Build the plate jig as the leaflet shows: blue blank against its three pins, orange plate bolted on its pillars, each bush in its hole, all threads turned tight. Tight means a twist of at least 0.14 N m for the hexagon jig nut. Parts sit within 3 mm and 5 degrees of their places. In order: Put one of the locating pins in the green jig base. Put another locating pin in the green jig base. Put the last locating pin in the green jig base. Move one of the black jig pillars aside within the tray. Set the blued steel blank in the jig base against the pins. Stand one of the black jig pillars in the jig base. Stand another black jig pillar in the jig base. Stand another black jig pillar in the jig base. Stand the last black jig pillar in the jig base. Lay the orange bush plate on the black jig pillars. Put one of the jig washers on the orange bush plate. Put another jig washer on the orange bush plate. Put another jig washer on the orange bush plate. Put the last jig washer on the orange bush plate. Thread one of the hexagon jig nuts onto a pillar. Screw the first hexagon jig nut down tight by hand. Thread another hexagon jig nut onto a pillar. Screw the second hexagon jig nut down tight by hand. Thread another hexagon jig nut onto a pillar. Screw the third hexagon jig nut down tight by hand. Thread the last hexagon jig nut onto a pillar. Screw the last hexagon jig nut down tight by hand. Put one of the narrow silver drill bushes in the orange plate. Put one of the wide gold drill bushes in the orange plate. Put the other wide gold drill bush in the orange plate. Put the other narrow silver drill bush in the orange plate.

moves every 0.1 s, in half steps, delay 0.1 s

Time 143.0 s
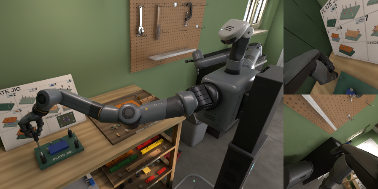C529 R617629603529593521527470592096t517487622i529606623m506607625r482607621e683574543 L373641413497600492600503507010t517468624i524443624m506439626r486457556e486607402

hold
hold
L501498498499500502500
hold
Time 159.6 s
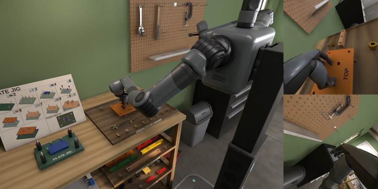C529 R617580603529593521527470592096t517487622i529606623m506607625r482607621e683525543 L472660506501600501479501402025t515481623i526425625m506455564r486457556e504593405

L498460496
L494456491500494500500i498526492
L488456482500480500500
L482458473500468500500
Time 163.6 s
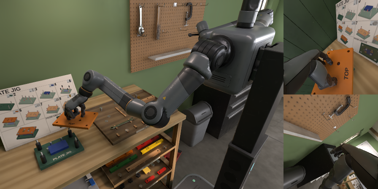C529 R617580603529593521527470592096t517487622i529606623m506607625r482607621e683525543 L417631432500600500586500551025t517481623i526425625m506455564r486457556e512597391

hold
hold
L503492499
L503492499
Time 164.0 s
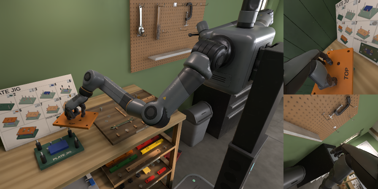C529 R617580603529593521527470592096t517487622i529606623m506607625r482607621e683525543 L418631432500600500586500551025t517481623i526425625m506455564r486457556e512597391

hold
hold
L489490483500486500500
L477486466500470500500e478486514
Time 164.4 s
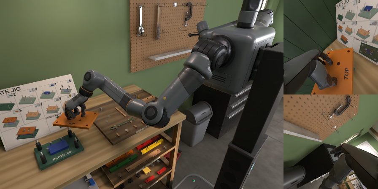C529 R617580603529593521527470592096t517487622i529606623m506607625r482607621e683525543 L418631432500600500586500552025t517481623i526425625m506455564r486457556e512597391

L472484459500464500500
L472484459500462500500
L472484459500462500500
L472484459499464502500
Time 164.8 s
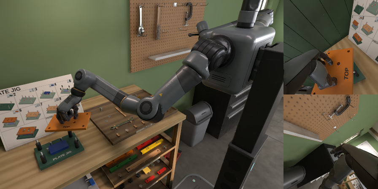C529 R617580603529593522527470592096t517487622i529606623m506607625r482607621e683525543 L411629423501600500569499573025t517481623i526425625m506455564r486457556e507594395

L472486459499464502500
L472486459500464500500
L472486459500464500500
L473488461499464502500
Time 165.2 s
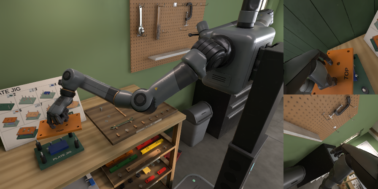C529 R617580603529593521527470592096t517487622i529606623m506607625r482607621e683525543 L404627414501600500547499588025t517481623i526425625m506455564r486457556e501589402

L479492467499464502500
L485496476499468502500
L492498487499480502500
L499500497
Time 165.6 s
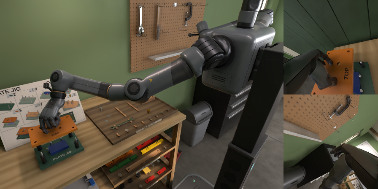C529 R617580603529593522527470592096t517487622i529606623m506607625r482607621e683525543 L399627407501600500523500597025t517481623i526425625m506455564r486457556e494581410

L503498499
hold
L503494499500500500500
hold
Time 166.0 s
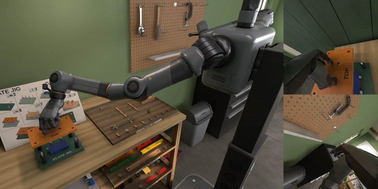C529 R617580603529593521527470592096t517487622i529606623m506607625r482607621e683525543 L399628407501600499522501598025t517481623i526425625m506455564r486457556e494580412

hold
L502492501
hold
hold
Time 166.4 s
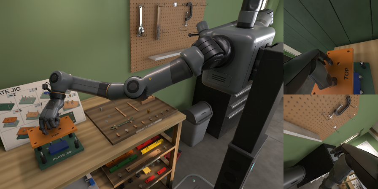C529 R617580603529593521527470592096t517487622i529606623m506607625r482607621e683525543 L399628407501600499522500598025t517481623i526425625m506455564r486457556e494580412

L503490499
hold
hold
hold
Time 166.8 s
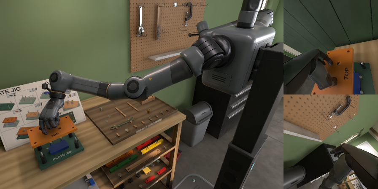C529 R617580603529593521527470592096t517487622i529606623m506607625r482607621e683525543 L399628407501600499522500598025t517481623i526425625m506455564r486457556e494580412

R503504499 L502498501
R503518499e500518500 L502512501e499516497
R504536501e500536500 L502528501e499534497
R503548502e500546500 L503540499e499544497
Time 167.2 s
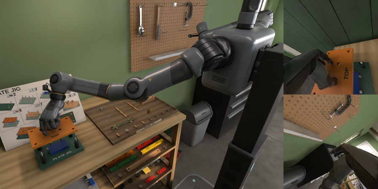C529 R617583603529593521527470592096t517487622i529606623m506607625r482607621e683526543 L399631407501600499522500598025t517481623i526425625m506455564r486457556e494581412

R502550501e499544502 L502544501e500542500
R502546501e499542502 L502540501e499540502
R503536499e500540500 L502530501e500540500
R503524499e502532497 L503516499e498534496
